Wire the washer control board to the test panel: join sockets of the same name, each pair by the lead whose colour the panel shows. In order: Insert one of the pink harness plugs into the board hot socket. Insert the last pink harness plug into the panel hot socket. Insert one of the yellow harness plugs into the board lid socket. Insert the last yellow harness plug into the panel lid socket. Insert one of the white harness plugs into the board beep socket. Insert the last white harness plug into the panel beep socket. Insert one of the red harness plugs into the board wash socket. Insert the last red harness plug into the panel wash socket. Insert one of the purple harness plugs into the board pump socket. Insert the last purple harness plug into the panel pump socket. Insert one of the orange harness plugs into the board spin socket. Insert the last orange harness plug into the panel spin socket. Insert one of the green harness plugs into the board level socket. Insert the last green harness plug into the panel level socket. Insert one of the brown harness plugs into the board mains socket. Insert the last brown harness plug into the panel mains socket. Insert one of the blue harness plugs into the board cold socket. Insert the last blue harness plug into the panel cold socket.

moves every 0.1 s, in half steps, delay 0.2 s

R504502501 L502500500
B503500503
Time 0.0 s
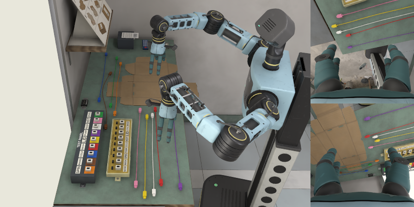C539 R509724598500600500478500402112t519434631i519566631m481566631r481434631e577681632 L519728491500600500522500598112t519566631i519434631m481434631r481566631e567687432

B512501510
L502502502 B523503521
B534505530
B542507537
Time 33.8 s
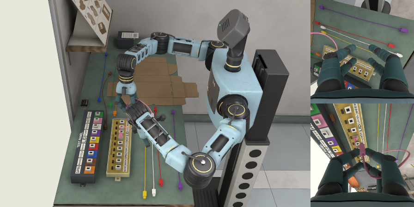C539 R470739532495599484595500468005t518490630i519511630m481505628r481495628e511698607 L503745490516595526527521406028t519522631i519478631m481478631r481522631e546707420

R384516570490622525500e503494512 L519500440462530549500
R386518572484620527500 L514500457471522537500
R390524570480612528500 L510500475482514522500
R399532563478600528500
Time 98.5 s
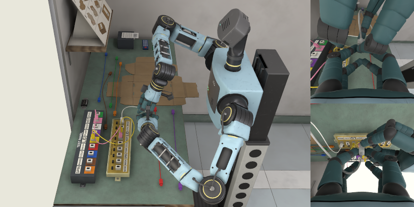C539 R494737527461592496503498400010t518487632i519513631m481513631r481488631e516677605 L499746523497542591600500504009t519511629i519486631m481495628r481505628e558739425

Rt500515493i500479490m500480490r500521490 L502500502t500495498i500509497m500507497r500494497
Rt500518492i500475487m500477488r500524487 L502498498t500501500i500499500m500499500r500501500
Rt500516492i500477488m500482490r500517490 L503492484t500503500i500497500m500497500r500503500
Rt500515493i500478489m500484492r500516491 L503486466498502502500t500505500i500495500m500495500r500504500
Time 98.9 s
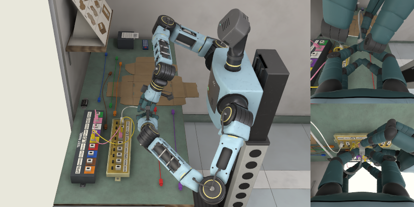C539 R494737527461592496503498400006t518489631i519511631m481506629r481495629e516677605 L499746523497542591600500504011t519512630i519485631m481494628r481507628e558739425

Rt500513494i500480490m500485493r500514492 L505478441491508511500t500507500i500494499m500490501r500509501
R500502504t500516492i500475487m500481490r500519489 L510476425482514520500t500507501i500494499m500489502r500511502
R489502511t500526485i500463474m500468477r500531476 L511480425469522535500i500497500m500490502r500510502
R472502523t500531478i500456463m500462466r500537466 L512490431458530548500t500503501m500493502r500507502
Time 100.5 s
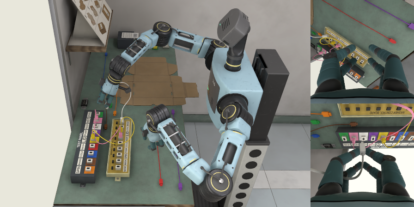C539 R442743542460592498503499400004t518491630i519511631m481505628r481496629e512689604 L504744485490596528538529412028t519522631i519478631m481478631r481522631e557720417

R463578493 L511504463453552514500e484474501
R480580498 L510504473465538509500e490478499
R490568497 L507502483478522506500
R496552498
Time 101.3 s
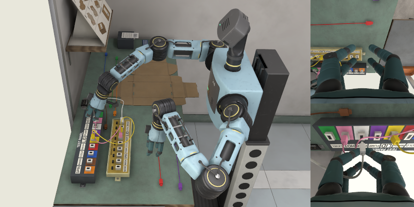C539 R432761541458591498503500400004t518491630i519511631m481505628r481496629e510699595 L506745477485599500503500400028t519522631i519478631m481478631r481522631e554716417

hold
hold
hold
hold
R504500504
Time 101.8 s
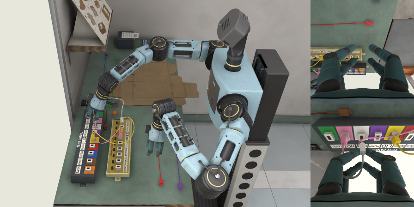C539 R433761540458591498503500400004t518491630i519511631m481505628r481496629e510699595 L506745477485599500503500400028t519522631i519478631m481478631r481522631e554716417

hold
hold
hold
R509496507496498502500
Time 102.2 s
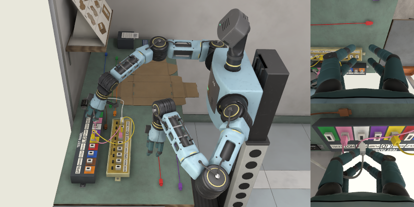C539 R433761541458591498503500400004t518491630i519511631m481505628r481496629e510699595 L506745477485599500503500400028t519522631i519478631m481478631r481522631e554716417

R517492511492496505500
R521494512492496505500
R521502510
R517514509
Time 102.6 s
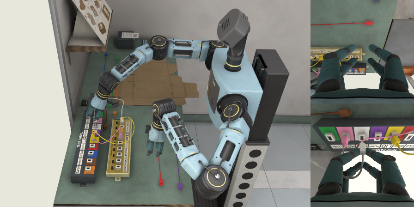C539 R434760541457590496504498400004t518491630i519511631m481505628r481496629e510698600 L506745477485599500503501400028t519522631i519478631m481478631r481522631e554716417

R510526505 L502502502
R504532504
R502532502
R494524501
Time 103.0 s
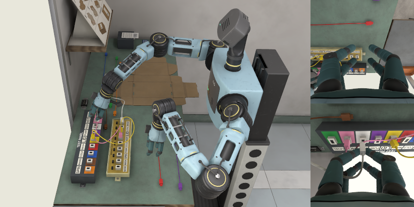C539 R436762542456590494505496400004t518491630i519511631m481505628r481496629e510699602 L506745477485599500503500400028t519522631i519478631m481478631r481522631e554717417

R488516499
R482506496
R480502496
hold
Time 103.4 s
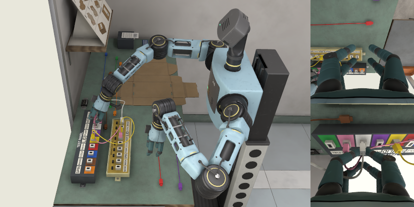C539 R435766542456590494505496400004t518491630i519511631m481505628r481496629e510701600 L506745477485599500503500400028t519522631i519478631m481478631r481522631e554717417

R496502500
R502504502
R504506502
R504510504
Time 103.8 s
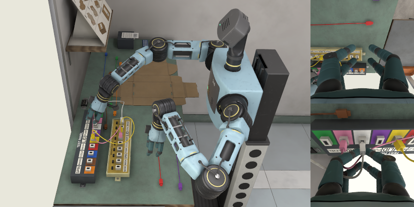C539 R432766541456590494505496400004t518491630i519511631m481505628r481496629e510702598 L506745477485599500503500400028t519522631i519478631m481478631r481522631e554717417

R502512504
hold
hold
hold
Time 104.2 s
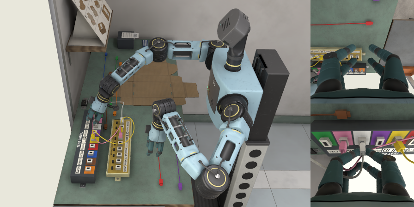C539 R433767541456590494505496400004t518491630i519511631m481505628r481496629e510703598 L506745477485599500503500400028t519522631i519478631m481478631r481522631e554717417

R500512504
R500514504
R502518504
R502520504
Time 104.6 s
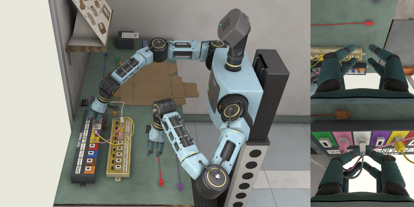C539 R433767541456590494505496400004t518491630i519511631m481505628r481496629e510703598 L506745477485599500503500400028t519522631i519478631m481478631r481522631e554717417

R501520506
hold
R500518504
hold
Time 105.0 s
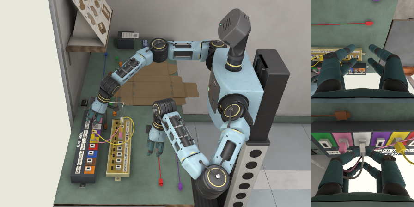C539 R433767541456590494505496400004t518491630i519511631m481505628r481496629e510703598 L506745477485599500503500400028t519522631i519478631m481478631r481522631e554717417

hold
hold
hold
R501528506
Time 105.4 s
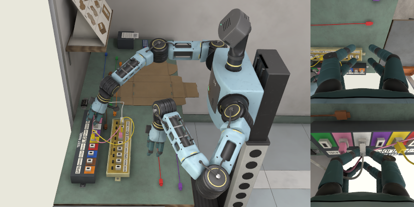C539 R433767541456590494505495400004t518491629i519511631m481505628r481496629e510704597 L506745477485599500503500400028t519522631i519478631m481478631r481522631e554717417

R501536506
R501538506
R501528506
R501516506e500496498
R500506504
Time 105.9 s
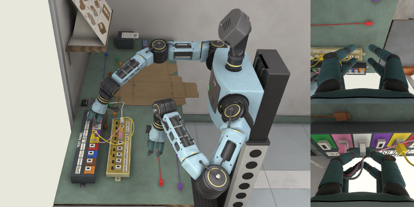C539 R433769541456590494505495400004t518491629i519512631m481505628r481496629e510704597 L506745477485599500503500400028t519522631i519478631m481478631r481522631e554717417

R500504504
R500504504
hold
hold
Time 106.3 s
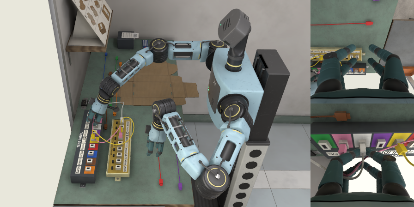C539 R433769541457590494505496400004t518491629i519512631m481505628r481496629e510703597 L506745477485599500503500400028t519522631i519478631m481478631r481522631e554717417

R500506504t500523486i500463474m500470477r500531476
Rt500508496i500486494m500488494r500512494
R502500504t500499500i500501500m500501500r500499500
R508490505t500497500i500503500m500503500r500497500
R517470507t500495500i500504500m500505500r500495500
R529448508t500498500i500501499r500495500
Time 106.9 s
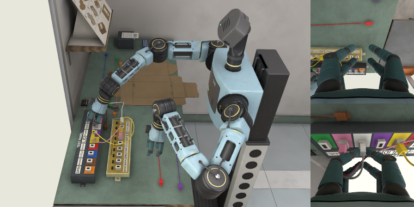C539 R433768541456590494505496400008t518489630i519514631m481507629r481494629e510703598 L506745477485599500503500400028t519522631i519478631m481478631r481522631e554717417

R543420508t500492501i500507500m500510501r500489501
R553402507t500493501i500505500m500510501r500489501
R563390509t500493501m500509501r500490501e514432547
R571388510i500502500m500506501r500494501e518430547
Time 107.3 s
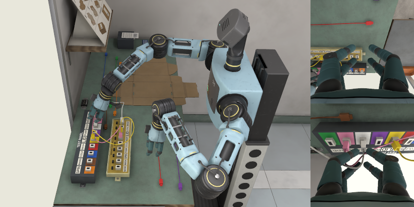C539 R437760542456590494505496400019t518484630i519519631m481514630r481486630e511696604 L506745477485599500503500400028t519522631i519478631m481478631r481522631e554717417

R585404511e522436550
R595426510e524446550
R591454508
R577476505r500499500
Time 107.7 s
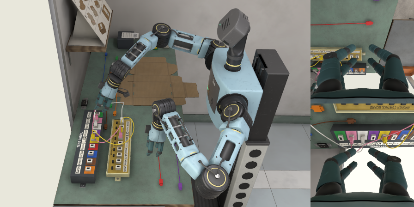C539 R446745543455589494505496400027t518479631i519522631m481521631r481479631e513688610 L506745477485599500503501400028t519522631i519478631m481478631r481522631e554716417

R551492504
hold
hold
hold
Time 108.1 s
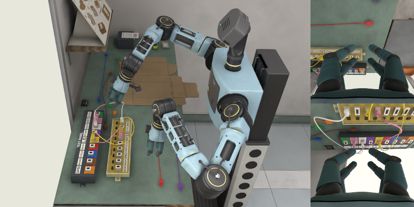C539 R459739544456589494505496400027t518479631i519522631m481521631r481478631e516683616 L506745477485599500503500400028t519522631i519478631m481478631r481522631e554717417

hold
Rm500501500 B500500501
B500500510
B500500524
B500500533
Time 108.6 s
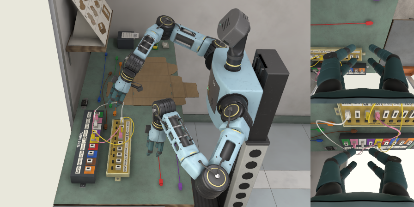C539 R460739544456590494505496400027t518479631i519522631m481521631r481478631e515683616 L506745477485599500503500400028t519522631i519478631m481478631r481522631e555716417

B500500529
B500500515
hold
hold
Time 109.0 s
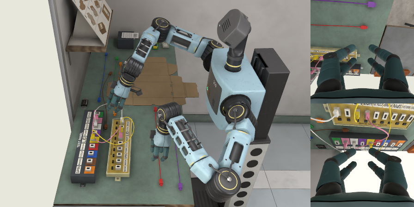C539 R460739533457590491513496401027t518479631i519522631m481522631r481478631e510683610 L511745470485599499511501401028t519522631i519478631m481478631r481522631e564716414

L502508504500488500500 B500500500
L506520500500472498500
L508538498500444498500
L510554498500420496500
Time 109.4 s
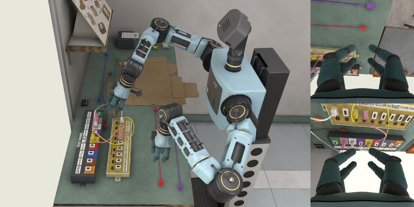C539 R460739532457590490513496401027t518479631i519522631m481522631r481478631e510683609 L511746470485599498514500401028t519522631i519478631m481478631r481522631e565717414

L512566498498400496500
L514574498498388498500
L514578496496382500500e492518510
L514580496494380502500e492516508
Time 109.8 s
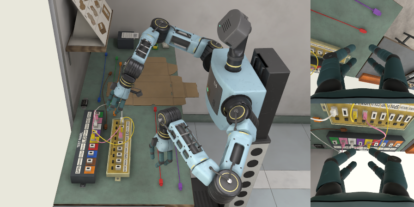C539 R460739532457590491514496401027t518479631i519522631m481522631r481478631e510683609 L513754469490599493554499416028t519522631i519478631m481478631r481522631e564721415

L514578496492382504500e490522512
L512572498490390506500
L512558498492410506500
L508544500494434504500
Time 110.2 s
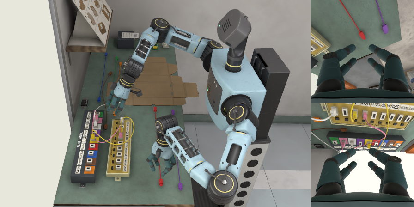C539 R460739532457590491514496401027t518479631i519522631m481522631r481478631e510683609 L515766468496599485594498466028t519522631i519478631m481478631r481522631e563724417

L506526500496462504500
L504514500498480502500
hold
hold
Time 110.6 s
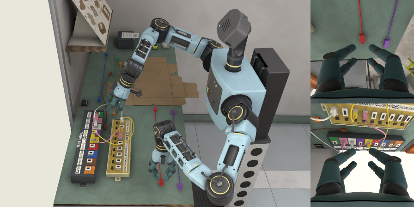C539 R460739532457590491514496401027t518479631i519522631m481522631r481478631e510683609 L516773467500598481600500501028t519522631i519478631m481478631r481522631e563727418

hold
hold
L502516500t500498499i500504499m500503499r500496499
L502534496498498500500t500493498i500511497m500510497r500489497
L502556492t500498500i500505499m500504499r500495499
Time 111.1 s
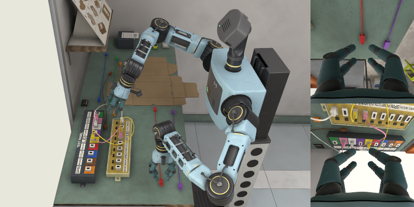C539 R460739532457590491514496401027t518479631i519522631m481522631r481478631e510683609 L516773467501598481600500503028t519522631i519478631m481478631r481522631e563728418

L502568490496496500500t500493499i500511497m500511497r500489497
L502562490t500503502i500495502m500495502r500505502
L502548492t500498501i500501502m500500502r500499502
L502530494t500498501i500500502m500500502r500500502
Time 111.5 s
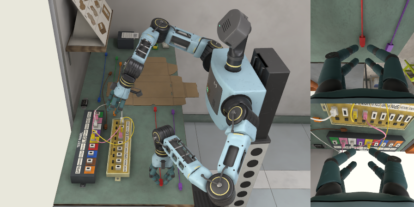C539 R460739532457590491514496401027t518479631i519522631m481522631r481478631e510683609 L516780466501598480600500504016t519517630i519485629m481485629r481514629e564729418

L502516498t500495500i500503501r500497501
Lt500495500i500504500m500504500r500497500
Lt500494498i500509497m500508497r500492497
Lt500483492i500527486m500525487r500474486
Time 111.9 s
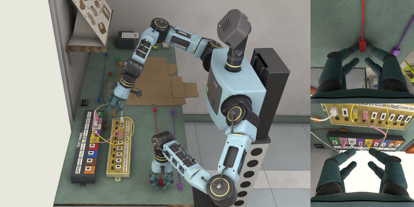C539 R460739532457590491514496401027t518479631i519522631m481522631r481478631e510683609 L516786465501598479600500505014t519515631i519485631m481485631r481513631e565730418

L502504500t500475484i500540472m500535475r500464473
L504492500t500478487i500537475m500527481r500472480
L504474502t500479489i500535478m500526483r500474482
L502446504504500500500t500482491i500533480m500522486r500477485
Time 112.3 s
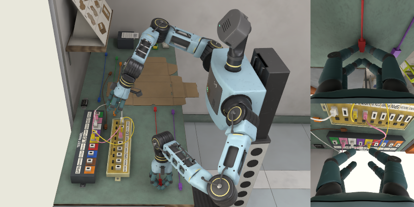C539 R460739532457590491514496401027t518479631i519522631m481522631r481478631e510683609 L516786465501598479600500505008t519511629i519487631m481494627r481504627e565730418

L498426508510500500500t500488495i500526487m500515492r500485492
L490418516528500502500t500490497i500522490m500511495r500488494
R504500500 L482420526546498504500t500487495i500525488m500515493r500485492
R518492492 L474430534566498504500t500484493i500527485m500518490r500482489
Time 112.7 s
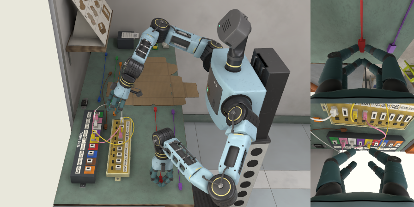C539 R460739532457590491514496401027t518479631i519522631m481522631r481478631e510683609 L516778465501598482600500505009t519512630i519487631m481494628r481505628e565727417

R538480480 L468438542580498506500t499482491i500528484m500520488r500480488
R570460460502500500500 L464444546590498508500t499481491i500530483m500521487r500478487
R598442442 L462446550594496510500t500480490i500531481m500522486r500477485
R622428428504502498500e510448442 L460448550594496510500t500481491i500530482r500478486
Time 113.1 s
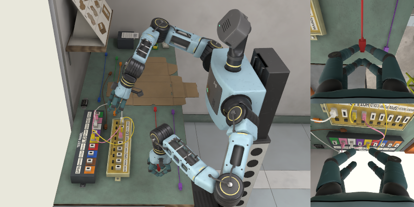C539 R463737530457590491514496401027t518479631i519522631m481522631r481478631e510681608 L511767472499599517600500506009t519512630i519488631m481494628r481505628e571722413

R634422422e516440428 L458448550594494510500t500482491i500530483m500521487r500479487
R640420418504502498500e522438418 L456450550596494510500i500529483
R638424416e528442408 L458452550596494508500m500520488r500480487
R622436408502502498500 L458454548592494508500e500548516
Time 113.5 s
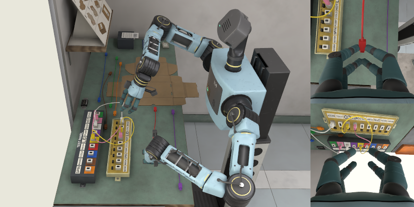C539 R481726519457590492513498401027t518479631i519522631m481522631r481478631e512673598 L505758481495578562600501507009t518512630i519488631m481494628r481504628e577721412

R598454402502502498500 L462458546586494508500
R564476410 L468466538572496508500
R536492426502500498500 L476476530554496506500
R516502454 L486488520532498504500
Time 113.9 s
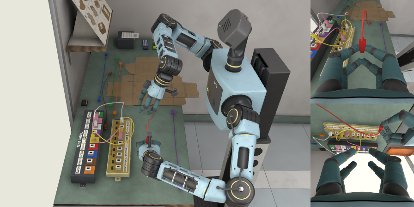C539 R499716504457590494511499401027t518479631i519522631m481522631r481478631e516667581 L499749489491539592600500510009t518512630i519488631m481494628r481504628e576730415

R508502478 L494494512516498502500t500485493i500526486m500517490r500483490
Lt500491497i500518492m500509496r500491496
Lt500493498i500514494m500505498r500494497
hold
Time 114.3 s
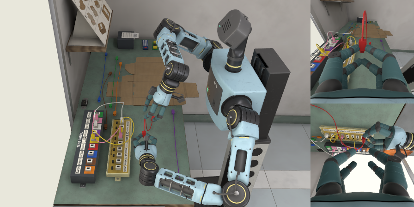C539 R502715496458591496511500401027t518479631i519522631m481522631r481478631e518667575 L496747492489521597599500511009t518512630i519487631m481494628r481505628e576734417

hold
Li499513494r500494497
R500504502 Li499513495m500505498r500495497
R494518502498500500500t500505499i500491498m500491498r500509498 Li499512495
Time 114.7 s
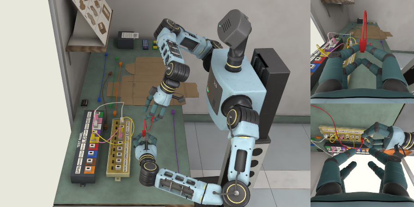C539 R502715496458591495512500401027t518479631i519522631m481522631r481478631e518667575 L496747492489521597599500511010t518513631i519487631m481493629r481505629e576734417

R484538502496500500500t500502500i500498500m500498500r500503500 Lt500493497i499512495r500495498
R472564500494502500500t500507498i500487496m500488497r500512496 Li499512495
R462586500t500499500i500499500m500500501r500500501e480534502
R460592498496500500500t500498501i500503501m500502501r500497501e482536498 Lt500492497i499513494r500494497
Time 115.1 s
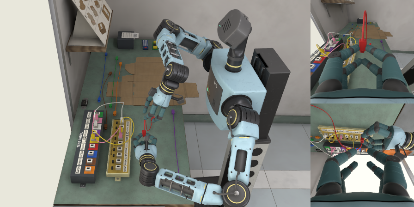C539 R501718496458591494511499401020t518481630i519518630m481518630r481482630e516669576 L496747492489521597599500511010t518513631i519487631m481493629r481506629e576734417

R464586498i500506502
R474566498 Li499514494m500506497r500493497
R482546500t500504500i500496500m500496500r500504500
R490528500i500496500m500496500
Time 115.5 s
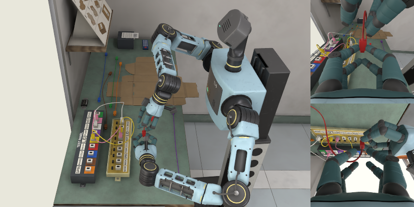C539 R494732495458591493511497401022t518480631i519518631m481518631r481482631e514675575 L496747492489521597599500511010t518513631i519487631m481493629r481506629e576734417

Rt500505500i500496500m500496500
Rt500504500i500496500m500496500r500504500 Li499514494
Rt500504500i500496500m500496500r500504500 Li499514494
Rt500504500i500496500m500496500r500504500 Li499513494
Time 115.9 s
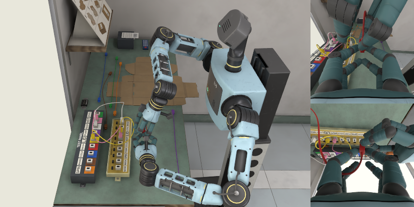C539 R492737495458591492511497401014t518485631i519515631m481515631r481486631e513677575 L496747492489521597599500511010t518513631i519487631m481493629r481505629e576734417

Rt500508497i500487495m500488495r500512495 Lt500494498i499510496m500504498r500495498
Rt500519490i500472483m500473484r500527484 Lt500498499i500504499m500501499r500498499
Rt501524485i500464474m500467476r500533476 L502500498t500501500i500499500m500499500r500501500
Rt501521488i500468479m500475483r500525483 L504496484t500503500i500497500m500497500r500503500
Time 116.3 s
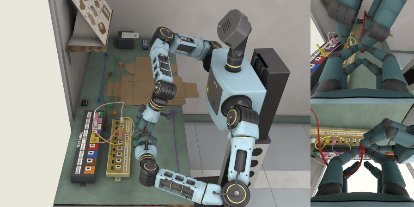C539 R492737495458591492511497401007t518488631i519512631m481507629r481493629e513677575 L496747492489521597599500511010t518514631i519487631m481493629r481506629e576734417

Ri500468480 L506494464498500502500t500505500i500495500m500495500r500505500
Rt500521489i500467479m500474483r500526483 L506488440490504510500t500507500i500493500m500491501r500511501
R500504502t500525485i500463473m500470477r500530477 L506486424480508518500i500494500m500490502r500511502
R494520502500502500500t500529481i500458465m500465470r500535470 L504488424466514532500t500503500m500491502r500510502
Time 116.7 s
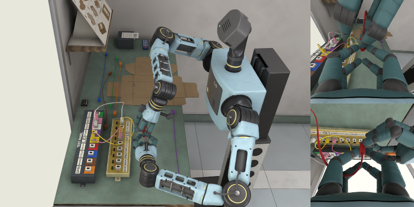C539 R492737495458591492511497401005t519490630i519511630m481505628r481495628e513677575 L496746489489521597599500511017t518517631i519484631m481490629r481508629e577733416

R486542500500504500500t500530480i500457464m500464469r500536469 L500492432452520544500r500507501
R468574498502506500500 L498494442444524554500m500496501
R446600496502508500500m500464468 L494496448438528558500
R420614494504510500500e494566464 L494498450438532558500
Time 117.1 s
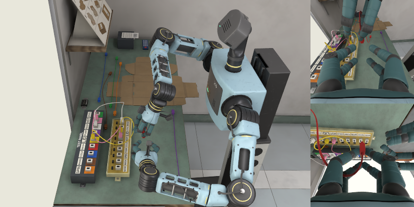C539 R491740494458591493510497401005t519490629i519511630m481505628r481495628e512680574 L497744476491537592598520502028t518522631i519478631m481480631r481520631e577726413

R402612494504510502500e498572458 L494498452436536554500
R394598496502508502500e502568458 L494498452436540550500
R402582498502506502500 L494498452436544546500
R422560500 L496498452436548544500
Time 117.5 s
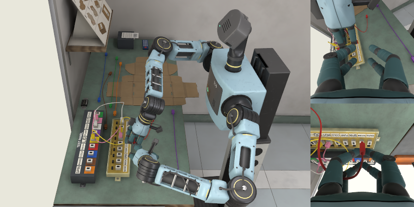C539 R478757493458591498505499400005t519490629i519511630m481505628r481495628e512691567 L496745468490563577585545474028t518522631i519478631m481479631r481522631e575722412

R446542502 L496498454436550542500
R470524502 L496500454436554538500
L494500454434556532500
L494500454434558524500
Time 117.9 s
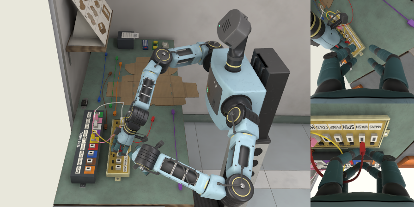C539 R466766492458591499503500400005t519490629i519511630m481505628r481495628e512697564 L495745460489582557565549442028t518522631i519478631m481478631r481522631e573720412

L494500456434560520500
L494500458436560516500
L496500460440556514500
L498500468452546510500
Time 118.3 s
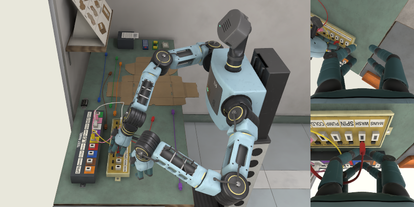C539 R464768493458591499503500400005t519490629i519511630m481505628r481495628e513698563 L493745451488596525531527409028t518522631i519478631m481478631r481522631e567719413

L498500476464534508500
L500500488478520504500
hold
L502502500
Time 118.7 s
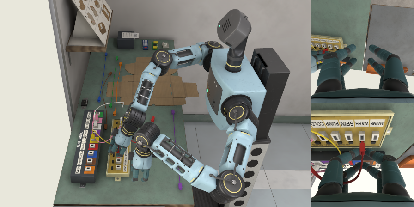C539 R465768493458591499503500400005t519490629i519511630m481505628r481495628e513698563 L492745445486599503506504400028t518522631i519478631m481478631r481522631e565718414

hold
hold
R502512504496500502500
R502522506494500502500
